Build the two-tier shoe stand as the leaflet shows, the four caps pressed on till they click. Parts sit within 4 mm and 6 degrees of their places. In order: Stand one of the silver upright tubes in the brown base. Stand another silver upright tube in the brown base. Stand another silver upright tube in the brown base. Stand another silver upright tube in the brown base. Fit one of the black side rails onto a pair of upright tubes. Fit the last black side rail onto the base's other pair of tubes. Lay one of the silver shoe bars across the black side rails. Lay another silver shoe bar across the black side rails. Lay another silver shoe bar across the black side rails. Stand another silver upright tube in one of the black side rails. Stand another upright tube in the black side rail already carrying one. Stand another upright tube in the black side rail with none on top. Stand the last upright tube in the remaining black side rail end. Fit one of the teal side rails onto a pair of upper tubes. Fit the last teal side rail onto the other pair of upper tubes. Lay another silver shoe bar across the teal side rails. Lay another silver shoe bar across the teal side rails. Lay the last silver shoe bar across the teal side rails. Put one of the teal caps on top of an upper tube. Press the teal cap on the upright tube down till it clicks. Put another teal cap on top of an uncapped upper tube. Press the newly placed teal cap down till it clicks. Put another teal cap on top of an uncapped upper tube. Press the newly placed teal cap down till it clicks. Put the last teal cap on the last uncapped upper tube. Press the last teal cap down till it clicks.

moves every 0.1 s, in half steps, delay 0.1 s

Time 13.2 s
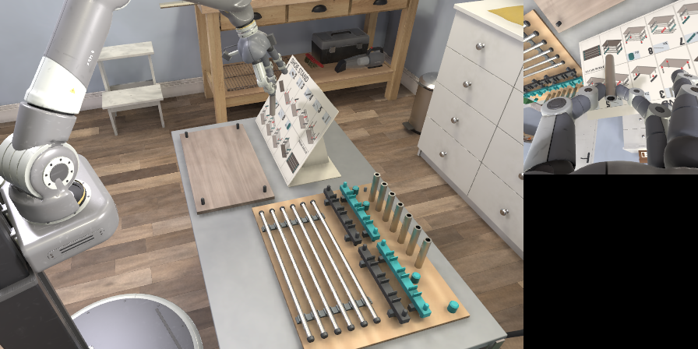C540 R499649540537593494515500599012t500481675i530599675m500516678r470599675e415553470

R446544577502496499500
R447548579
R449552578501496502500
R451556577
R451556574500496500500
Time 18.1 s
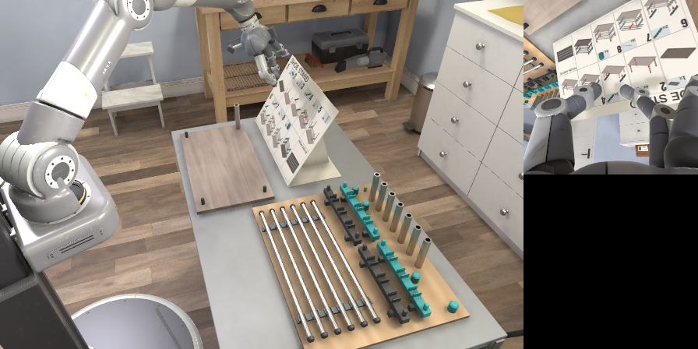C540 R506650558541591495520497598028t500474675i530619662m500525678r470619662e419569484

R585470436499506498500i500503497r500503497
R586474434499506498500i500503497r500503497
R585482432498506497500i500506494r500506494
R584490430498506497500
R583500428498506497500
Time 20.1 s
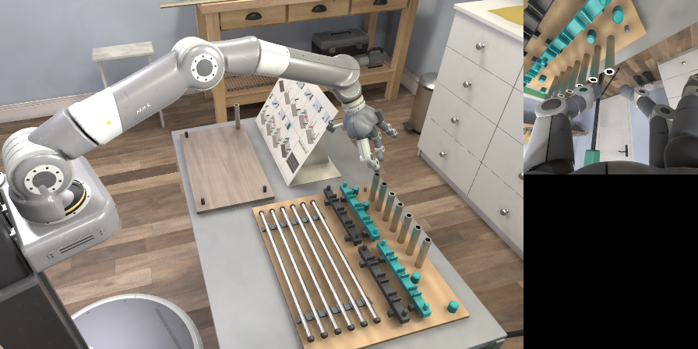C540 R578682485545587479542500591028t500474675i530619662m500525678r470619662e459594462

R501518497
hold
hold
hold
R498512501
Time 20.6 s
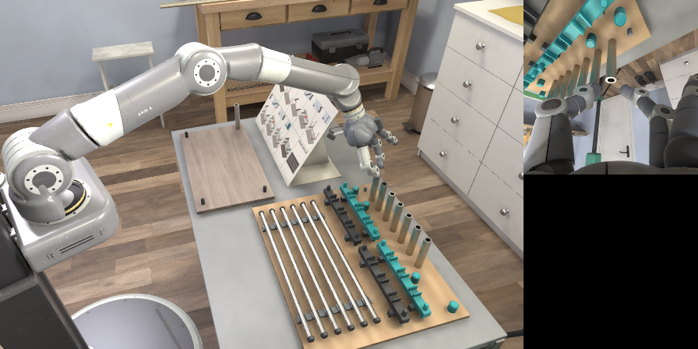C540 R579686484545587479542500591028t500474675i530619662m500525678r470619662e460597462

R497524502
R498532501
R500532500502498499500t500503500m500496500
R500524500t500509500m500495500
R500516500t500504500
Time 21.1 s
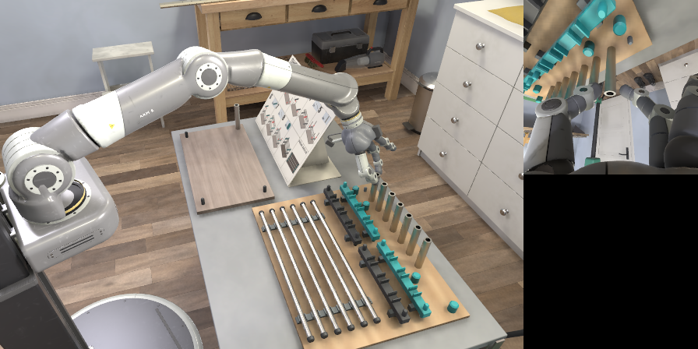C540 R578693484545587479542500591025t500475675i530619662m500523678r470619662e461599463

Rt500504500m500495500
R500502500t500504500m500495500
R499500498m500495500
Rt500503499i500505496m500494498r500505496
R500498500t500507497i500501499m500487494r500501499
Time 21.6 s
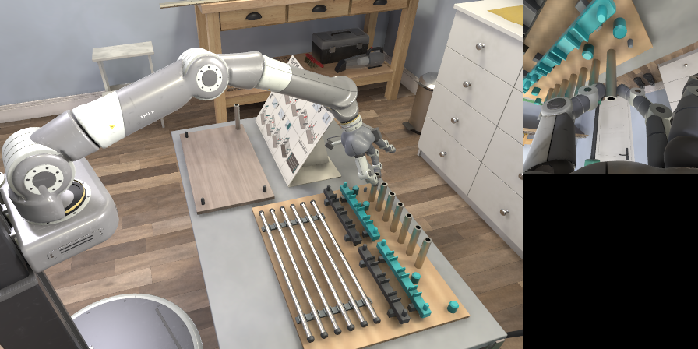C540 R578695484546587480542499591016t500480676i530619662m500519679r470619662e461600463

R500488500t500511495i500496503m500481491r500496503
R500476500i500493506m500483492r500493506
R500462500t500512496i500494505m500482493r500494505
R497450499i500496503r500496503
R486434497i500496503r500496503
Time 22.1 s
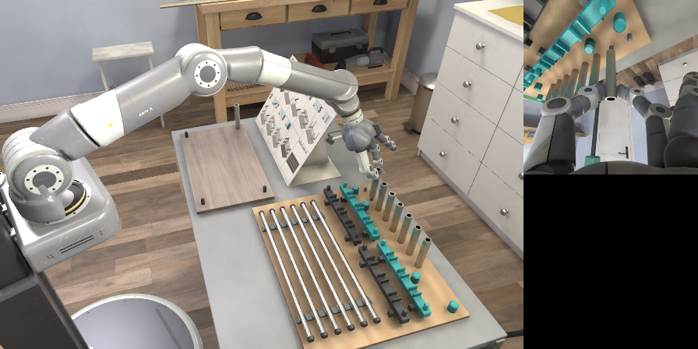C540 R578688485546587480541499591013t500481675i530612667m500517677r470612667e460598462

R467422492
R443422488
R425432485
R413444485
R406452487
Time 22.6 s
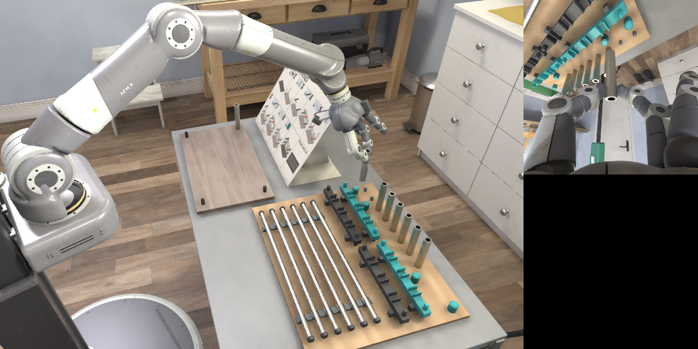C540 R565669481546586480541499591013t500482675i530609670m500518678r470609670e450575461

R400460490
R400466493
R397472497
R396476502
R396478510
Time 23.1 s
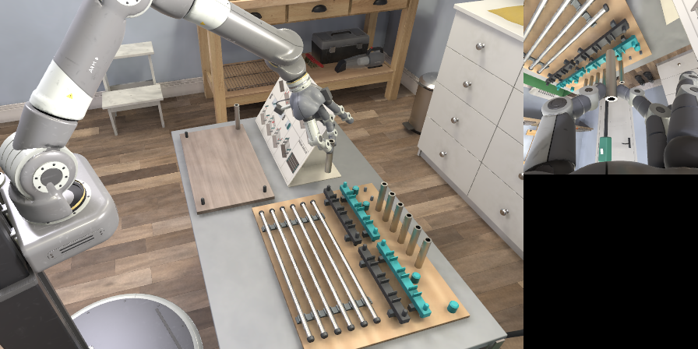C540 R537660479546586481541499591013t500482675i530609670m500518678r470609670e429553458

R395482517
R399486526
R401488534
R402492543e443482502
R405494548
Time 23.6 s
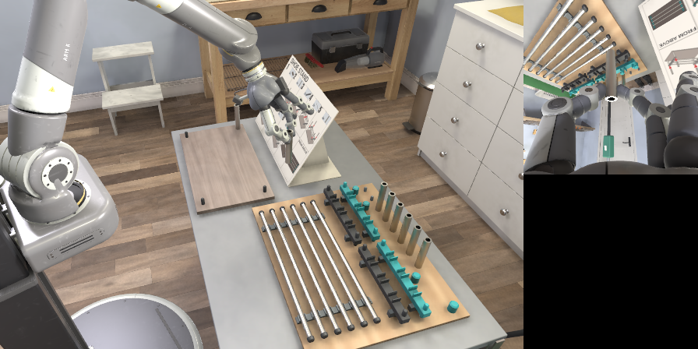C540 R509655485546586480541499591013t500482675i530609670m500518678r470609670e410541454

R408498556498502501500
R413500560
R416504563
R419506568
R422510571
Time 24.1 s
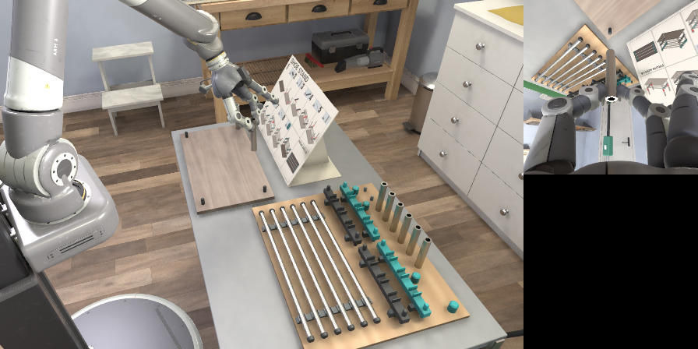C540 R484655501546586479542499591013t500482675i530609670m500518678r470609670e398539456

R424512575
R425516574
R427518577
R429520576
R432522577
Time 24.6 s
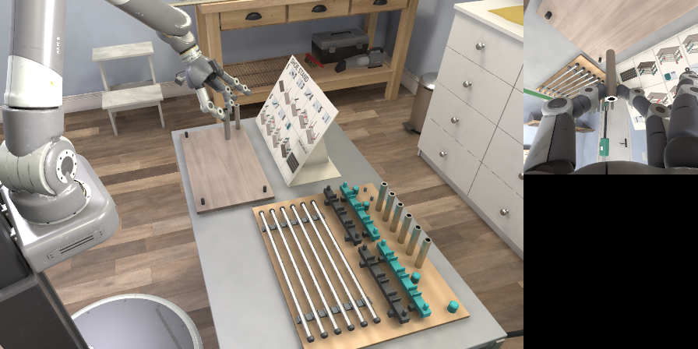C540 R463659521546586479542500591013t500482675i530609670m500518678r470609670e391542464

R433524578
R433528578
R435530577
R436532576
R439536577
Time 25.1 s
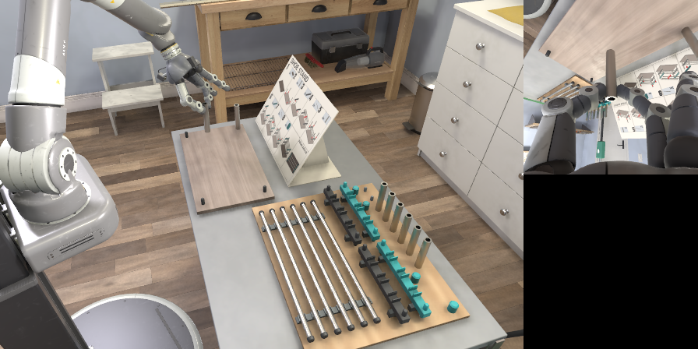C540 R444667542546586479542500591013t500482675i530609670m500518678r470609670e386551478

R439538577
R439540577
R440542574
R444544569
R450540563
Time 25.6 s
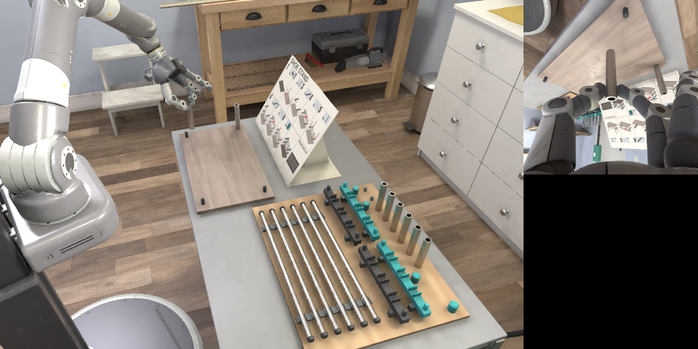C540 R427678563546586479542500591013t500482675i530609670m500518678r470609670e380567492

R464532545
R481522526
R493510511501500502500
hold
hold
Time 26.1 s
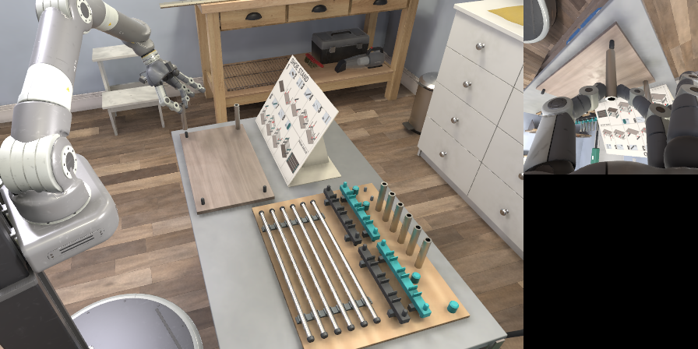C540 R420684572545587479542500591013t500482675i530609670m500518678r470609670e377579500

hold
hold
hold
R501506497505500497500
R500514496507500496500
R498518497506500499500
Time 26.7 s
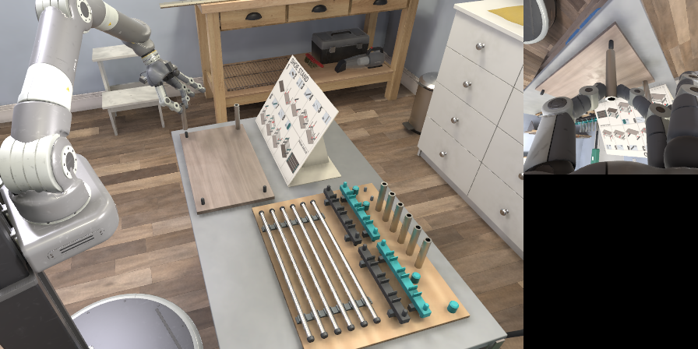C540 R420685572546587480542498591013t500482675i530609670m500518678r470609670e377578499

R499524498
R502528499
R500528500
R500522500
R500514500
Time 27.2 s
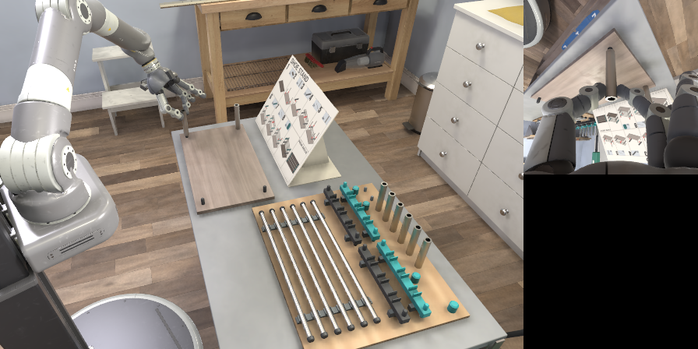C540 R420692572546587482542496590013t500482675i530609670m500518678r470609670e377580500

hold
R500502500
hold
hold
Rt500508497i500499501m500486494r500499501
R499498498t500503499i500499500m500495498r500499500
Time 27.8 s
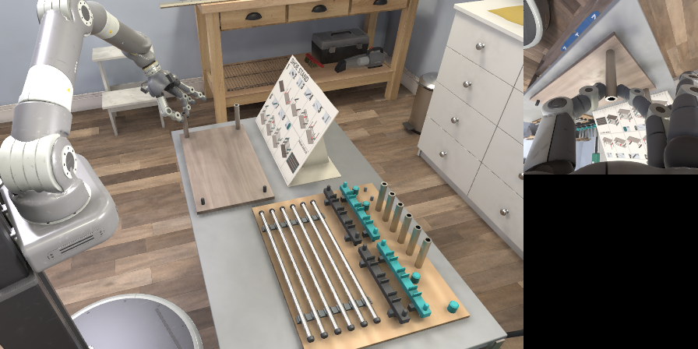C540 R420694572546587482542496591013t500482675i530609670m500518678r470609670e377581501

Rt500499500i500501500m500501500r500501500
Rt500498500m500502500
Rt500496500i500500501m500503500
R502498499t500496500m500503500r500502499
R502490499t500494500i500507495m500504500r500508494
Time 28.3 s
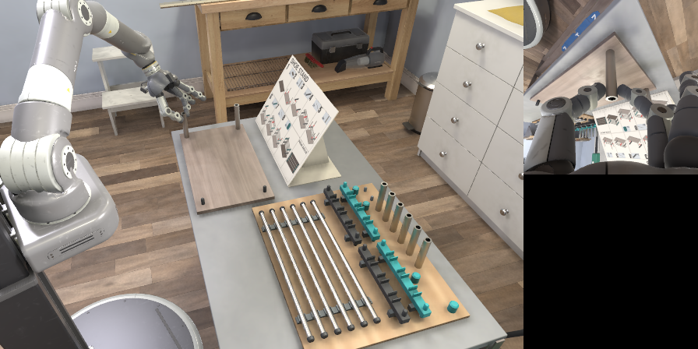C540 R420694571546587482542496591018t500480675i530609669m500521678r470608670e377580501

R500480500r500511491
R500468500t500496500i500507495r500510492
R502460496i500511491r500509492
R515448479r500506495
R530442461i500509492r500504496
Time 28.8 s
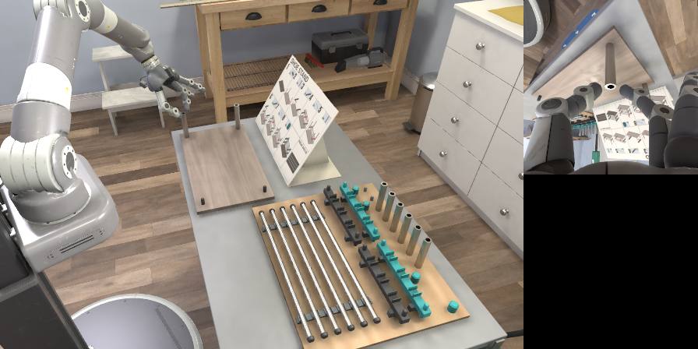C540 R420687571546587483542496591028t500474675i530615665m500524678r470620661e377577499

R545446440i500508493r500503498
R556458424497500499500i500505496
R562468418i500505496
R564474417
R566478416
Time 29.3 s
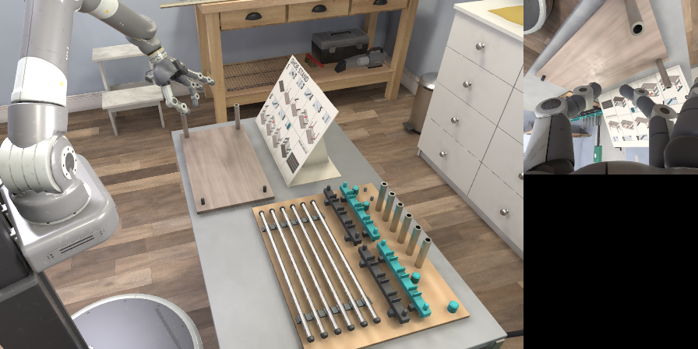C540 R433674555547587482542496591028t500473675i530624658m500525678r470625657e381560487

R566480416
R566482416498500501500i500502498
R566484416
R568486416
R567488417
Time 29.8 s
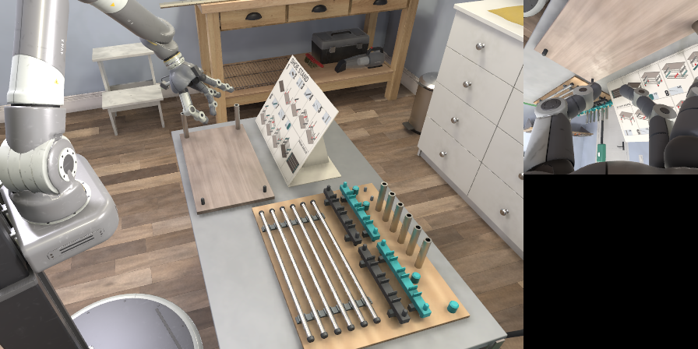C540 R452669531546587482541497591028t500473675i530623659m500525678r470625657e388548473

R568490419
R571492420498502501500
R572492419
R573494420
R574494422
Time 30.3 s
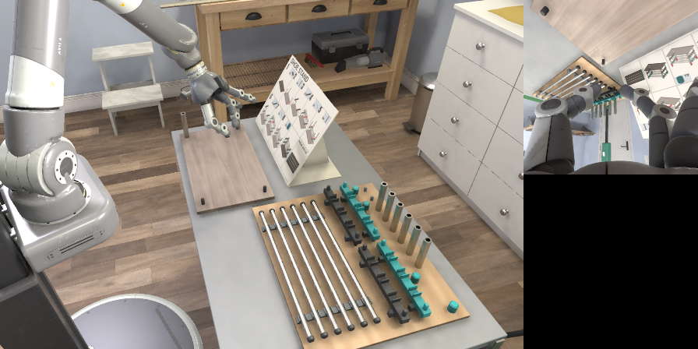C540 R471667509546587481542497591028t500473675i530623659m500525678r470625657e394542462

R576496425
R581496430
R582498431497500499500
R584498435
R589500439
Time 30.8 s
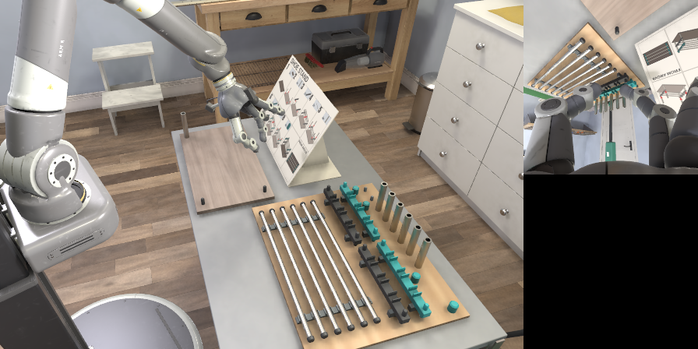C540 R493666489546587480542498591028t500473675i530623659m500525678r470625657e403541457

R593502446
R595504449
R598504457
R600504465
R604508474
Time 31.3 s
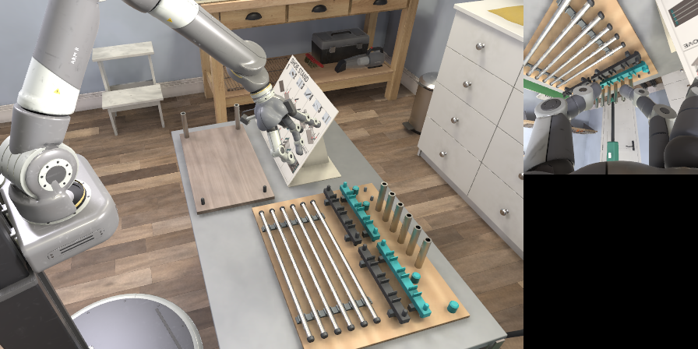C540 R519666475545587480542499591028t500473675i530623659m500525678r470625657e417545455

R605510480
R605512488
R606512494
R607516498500498500500
R605522504
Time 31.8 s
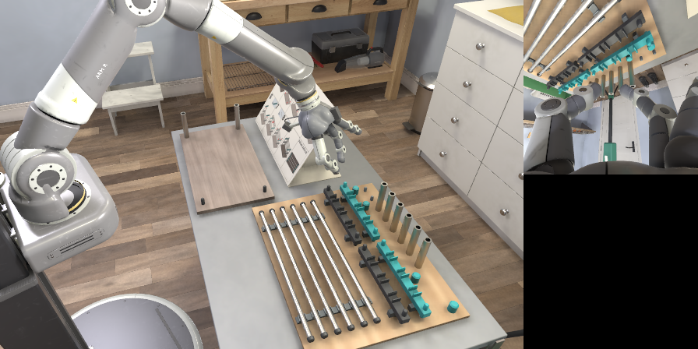C540 R548669470545587480543499591028t500473675i530623659m500525678r470625657e437558455

R603528508499500498500
R599536512
R587548515
R570556516
R544548511
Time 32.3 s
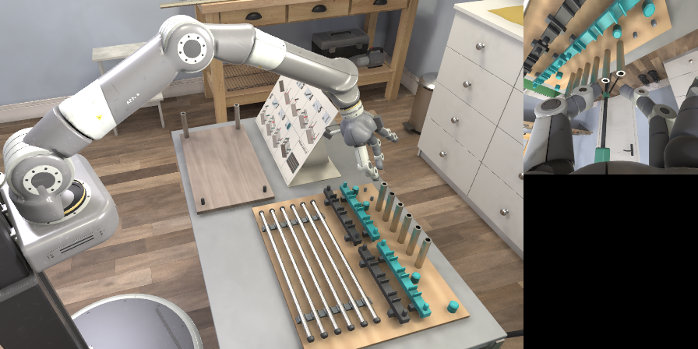C540 R575678472544587479543501590028t500473675i530623659m500525678r470625657e458583456

R519536507
R505516504
R499504503
hold
hold
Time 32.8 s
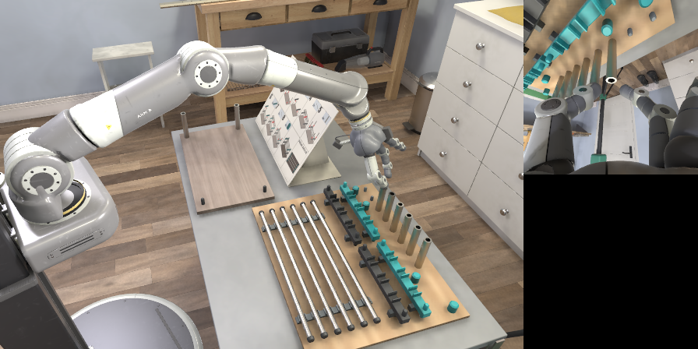C540 R581686473545587479542500591028t500473675i530623659m500525678r470625657e462594456

R499510503
R499522503
R499530503
R498532501t500503501i500502498m500495500
R500526500t500510501
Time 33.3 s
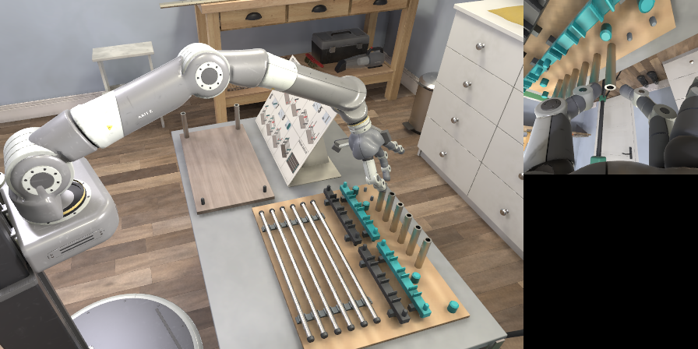C540 R581690474545587479542500591028t500473675i530623659m500525678r470625657e463596457

R500516500t500506500m500495500
R500508500t500506500m500495500
Rt500502499m500497499
Rt500506498i500501499m500491497r500498502
R500498500t500511496i500497503m500484494r500494505
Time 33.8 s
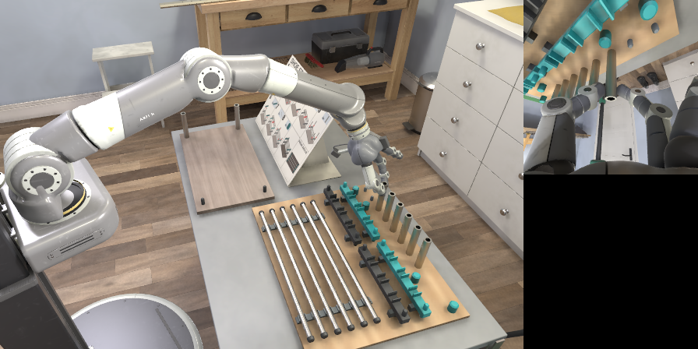C540 R581695474545587479542500591016t500480676i530622660m500519678r470625657e463598457

R500488500t500513495i500493506m500481492r500491508
R500474500t500512495i500491507r500492507
R500462500t500512495i500491506m500481492r500492506
R495454499i500493505r500492506
R474448499t500511496i500494504r500494504
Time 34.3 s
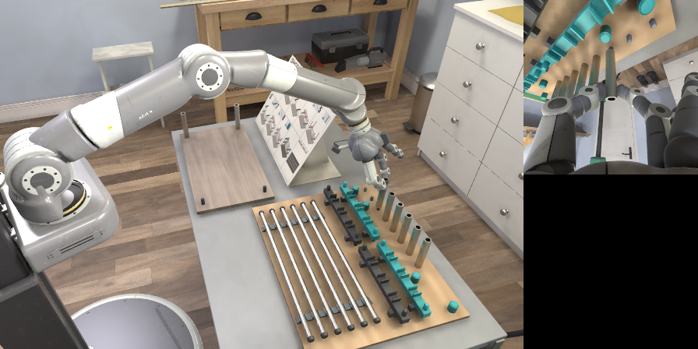C540 R581690474545587479542500591012t500482675i530612667m500518678r470615666e463595457

R447448502i500492505
R420452504i500495503
R402462504
R394472506i500497501r500503498
R391478505
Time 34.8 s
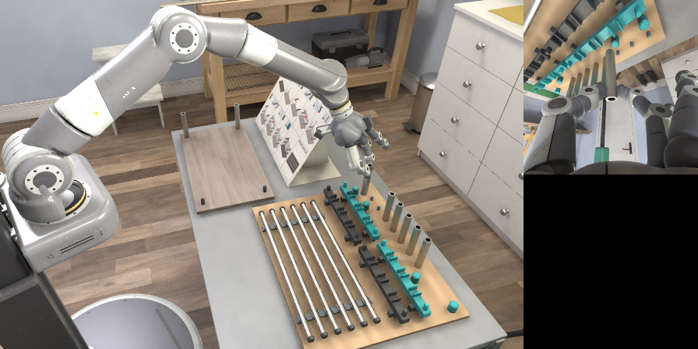C540 R565677474546586480542499591012t500482675i530604672m500518678r470604673e450573458

R390484508i500497502
R391490510i500495502
R392498514
R392504519i500498501
R393508525i500497501
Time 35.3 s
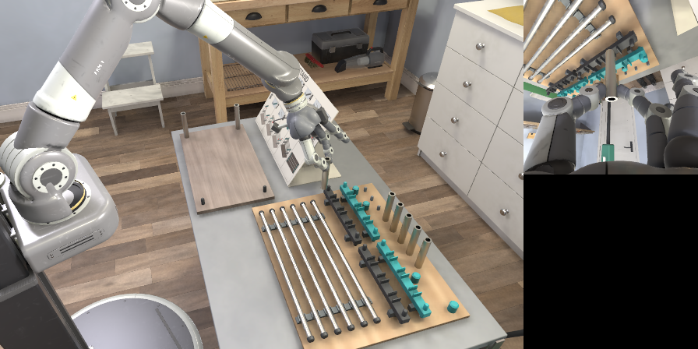C540 R535673476546586480542499591012t500482675i530597675m500518678r470604673e429555460

R396514533
R400522540
R407526547
R415532552e453506538
R425532550
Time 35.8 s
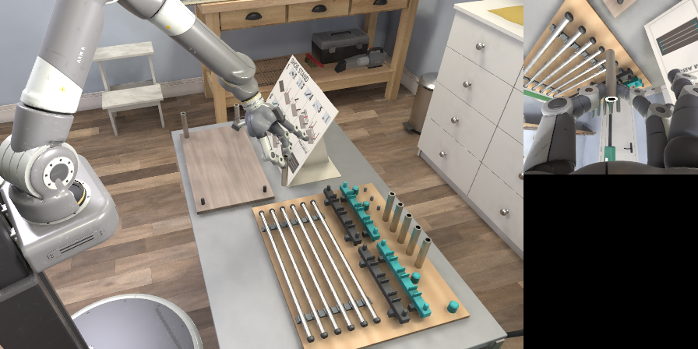C540 R507678486546586480542499591012t500482675i530594676m500518678r470604673e413549466

R448528538
R471520522
R489512509
R498504504
hold
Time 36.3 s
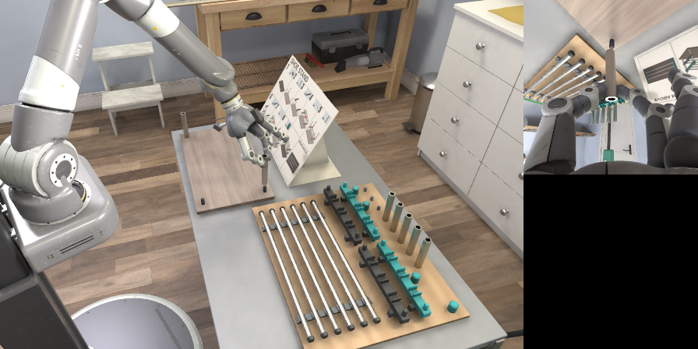C540 R494684494546586479542500591012t500482675i530594676m500518678r470604673e406552473

hold
R498506497504500500500
R497514495510500497500
R498520497
R499524498
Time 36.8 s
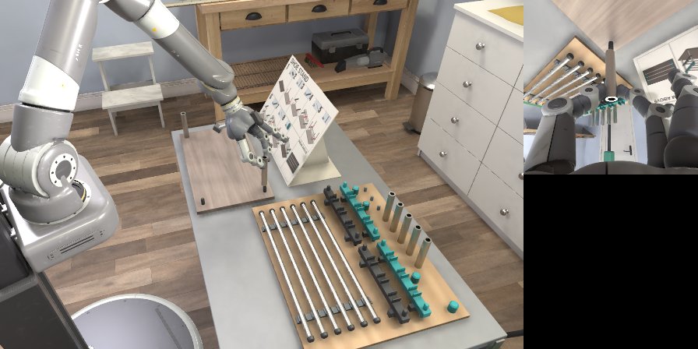C540 R494686494546587482542496590012t500482675i530594676m500518678r470604673e406552473

R501528502
R500528500
R498522501
R498514501
R500508500
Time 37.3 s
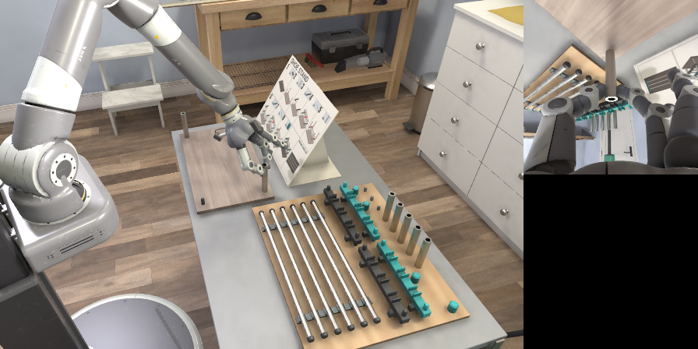C540 R494693494547587483542495590012t500482675i530594676m500518678r470605673e407556477

hold
hold
Rt500508497m500485494r500502498
R500498500t500503499m500495498r500501499
Rt500499500m500501500r500501500
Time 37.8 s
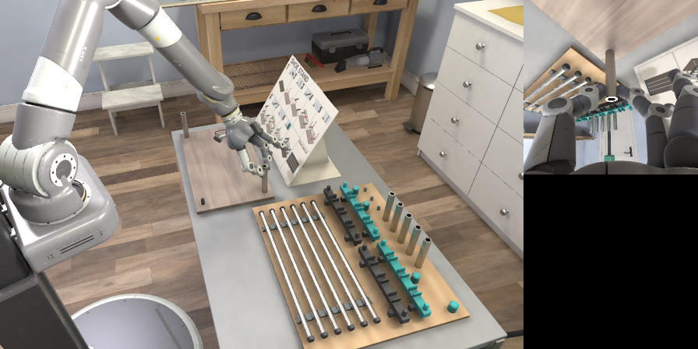C540 R494694494547587483542495591013t500482675i530594676m500518678r470603673e407556478

Rt500498500m500502500
Rt500497500m500503500r500503498
R500498500t500496500m500503500
R500490500t500494500i500514492m500504500r500510493
R499480498i500520489r500513491
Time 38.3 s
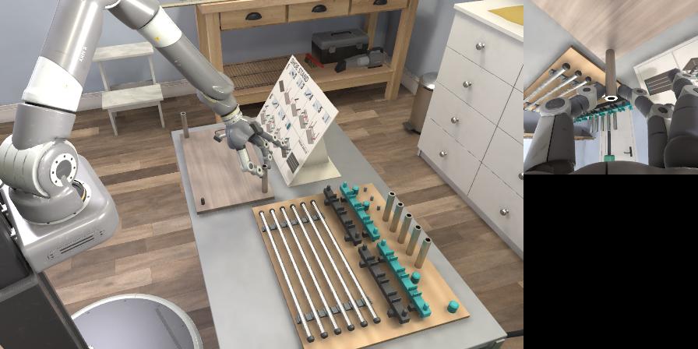C540 R494693494547587483542495591021t500478675i530595676m500522678r470605672e407556477

R499470498i500520488r500516488
R504462495t500498501i500514491
R519458481i500512491m500501500r500508493
R536456464t500499500
R558460449i500505495
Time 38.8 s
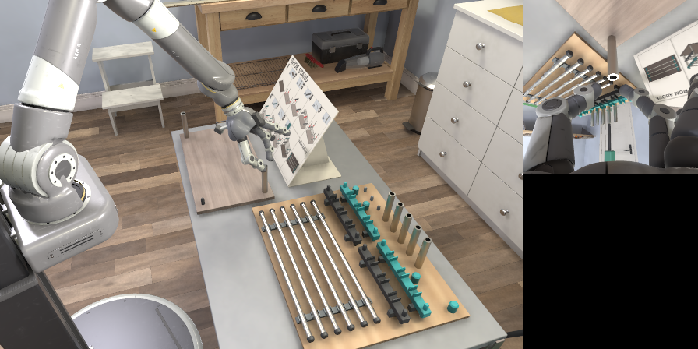C540 R497684491547587483542495591028t500473676i530621660m500525678r470622659e407551471

R571466440498500501500i500502498
R581474437r500501499
R585478439
R589484446
R592488451497500499500
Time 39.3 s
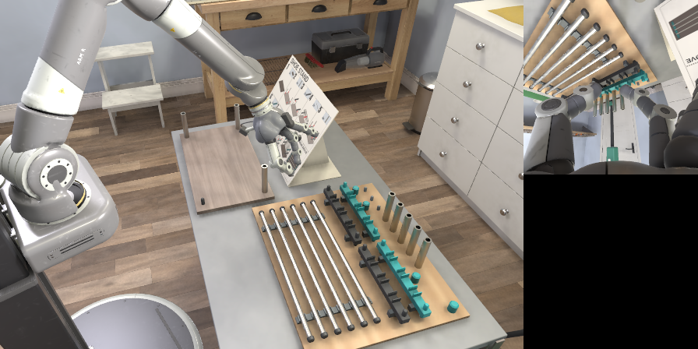C540 R518676475546587482542496591028t500473676i530624657m500525678r470624657e417548461

R595494456
R597500460
R600504465500500500500
R601508474
R602512480
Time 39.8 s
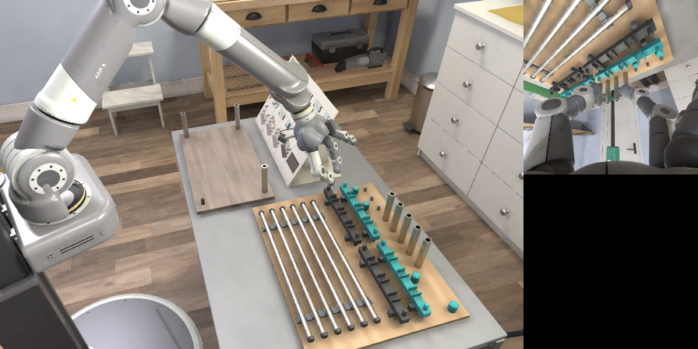C540 R545675465545587480543498590029t500473676i530624657m500525678r470625657e435556455

R603516484499500498500
R601522490
R601526497499498498500
R594530501
R585532505
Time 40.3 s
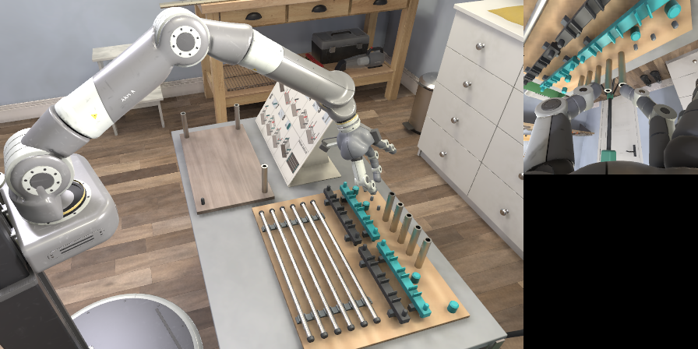C540 R573681462545587479542500591029t500473676i530624657m500525678r470625657e455575452

R561526508499500498500
R535518507
R513508506
R504502502
hold
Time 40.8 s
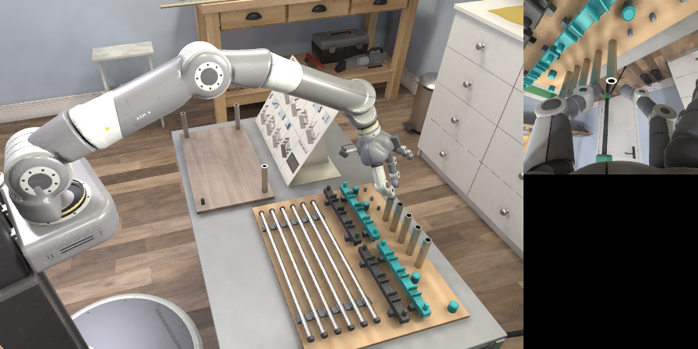C540 R584686463545587479543500590029t500473676i530624657m500525678r470625657e464592451

hold
R498510501500498500500
R498522501
R499532503
R501532502t500504500m500495500
R500526500
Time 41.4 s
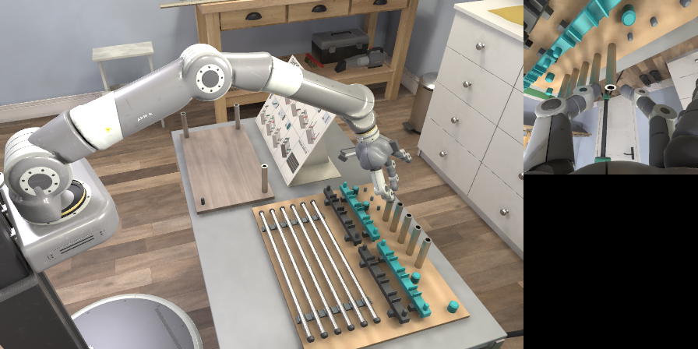C540 R584691463545587479542500591029t500473676i530624657m500525678r470625657e465594451

R500516500t500504500m500495500
R500506500t500504500m500494500
Rt500504500m500495500
Rt500504501m500496500
R500498500t500502499m500496498
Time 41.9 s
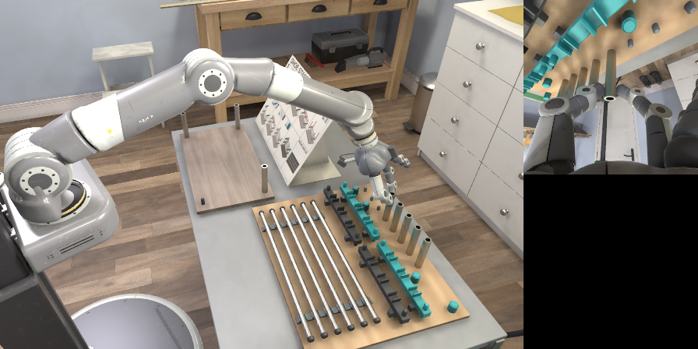C540 R584695463545587479542500591017t500478676i530624657m500518679r470625657e465597452

R500488500t500506497i500495504m500489495r500495504
R500476500t500510495i500493506m500482492r500493506
R500462500t500511495i500492506m500481492r500493506
R496452500t500511496i500492506r500492506
R476440503500502500500i500492506r500492506
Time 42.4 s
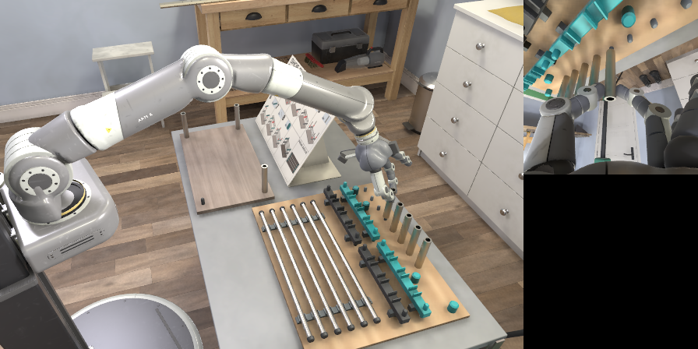C540 R584690463545587479542500591013t500480675i530618662m500517678r470619662e465594451

R450432507i500492505r500492506
R423442512500504500500i500492505r500492505
R405458513i500492505r500492505
R396472514498504501500i500492505r500492505
R393478513498506501500i500492505r500492505
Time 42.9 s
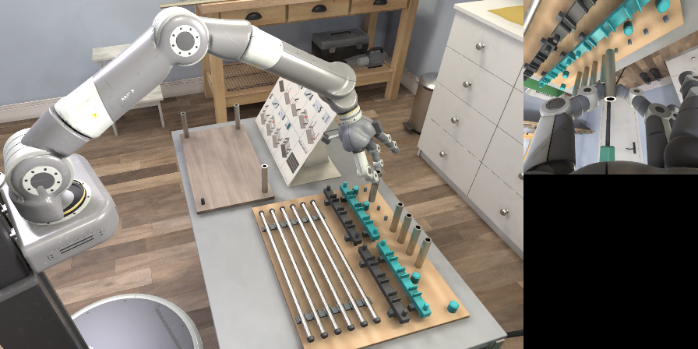C540 R569675465546586479543499590013t500480675i530606670m500517678r470607670e452572454

R392484514499506503500i500492504r500493504
R392488514499506503500
R391492517
R391496517498504501500i500497501
R390500515498506501500
